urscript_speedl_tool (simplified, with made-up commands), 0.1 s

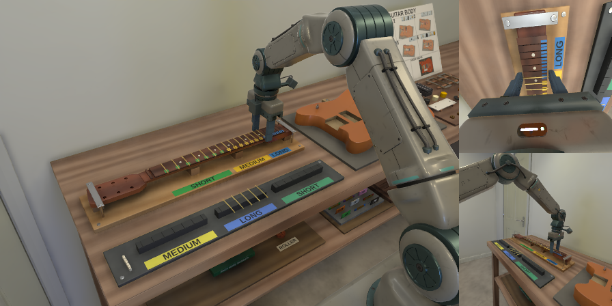R 113 599 926, 0 100 1, 55 1 -84, 54. Base. Camera 650, 2 59 81, 100 -3 0

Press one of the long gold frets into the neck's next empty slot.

speedl(in_tool([0.000, 0.000, 0.000, 0.00, 0.00, 0.00]), a=5)
rq_move(153)
set_base([0.000, 0.000, 0.00])
